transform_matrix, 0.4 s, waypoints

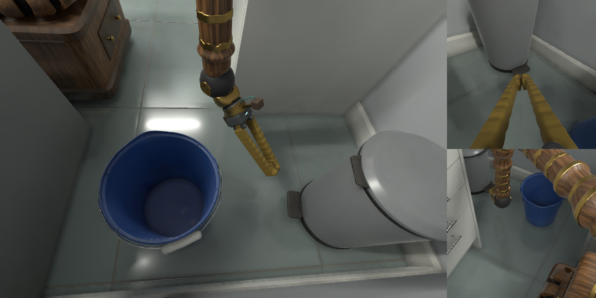R 868 -626 145, 56 -55 -62, -58 -79 19, 0. Camera 644 -876 742, 11 47 -87, 99 -6 9
matrix: 0.593 -0.581 0.558 0.868 -0.255 -0.793 -0.554 -0.626 0.764 0.186 -0.618 0.145; gripper: 0.000

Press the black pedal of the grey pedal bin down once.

matrix: 0.593 -0.580 0.558 0.930 -0.255 -0.793 -0.554 -0.699 0.764 0.186 -0.618 0.114
